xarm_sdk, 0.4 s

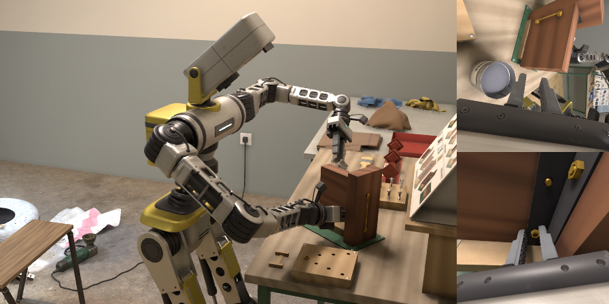R 453 182 891, 51 82 -26, 84 -40 38, 22. L 336 406 1007, 21 -74 -64, -29 -67 68, 24. Base. Camera 880 -1401 1667, -45 83 -33, 88 47 0
right.set_servo_cartesian([452.6, 181.5, 891.4, 124.7, -62.8, 116.6])
right.set_gripper_position(167)
left.set_servo_cartesian([336.2, 405.7, 1006.5, 133.0, -20.6, -2.4])
left.set_gripper_position(185)
base.move(0.0, 0.0, 0.0)

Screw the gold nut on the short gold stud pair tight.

right.set_servo_cartesian([452.7, 181.3, 891.1, 97.1, -22.6, 136.9])
right.set_gripper_position(124)
left.set_servo_cartesian([336.4, 405.4, 1006.7, 133.0, -20.6, -2.4])
base.move(0.1, -0.1, 0.0)
